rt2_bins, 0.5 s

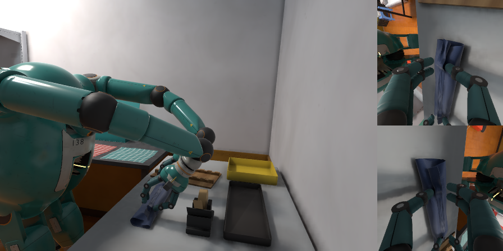R 432 -102 50, -62 2 -78, -78 3 62, 25, tips 0 -21 145, 12 20 146, -12 20 147. L 430 89 48, -61 2 -79, 79 -2 -61, 22, tips 0 19 145, 12 -20 146, -12 -20 147. Base. Camera 640 -789 420, -15 98 -17, 99 15 5

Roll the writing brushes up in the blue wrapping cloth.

0 132 128 133 128 117 128 206 128 128 128 128 128 128 128 128 128 132 128 133 127 118 128 196 128 129 128 128 128 128 128 128 128 128 128 128
